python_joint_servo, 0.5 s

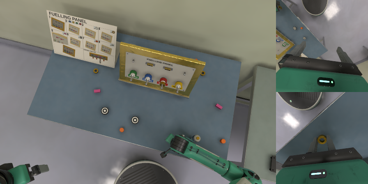R joints -15 42 -18 131 29 -98 106, 317 -301 50, 4 -4 -100, 92 38 2, 31. L joints 152 46 -117 107 134 -99 55, 440 238 634, 0 0 -100, 0 100 0, 110. Torso joints 808. Base. Camera 370 -102 1324, 24 -11 -97, -42 -91 0
right.servo_j([-0.256, 0.730, -0.313, 2.293, 0.514, -1.712, 1.841])
right.gripper.move(0.031)
left.servo_j([2.646, 0.804, -2.034, 1.866, 2.342, -1.732, 0.953])
left.gripper.move(0.110)
torso.move(0.808)
base.move(0.000, 0.000, 0.000)

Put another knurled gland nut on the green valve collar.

right.servo_j([0.051, 0.695, -0.519, 2.213, 0.287, -1.729, 1.680])
right.gripper.move(0.000)
left.servo_j([2.648, 0.804, -2.034, 1.867, 2.343, -1.733, 0.954])
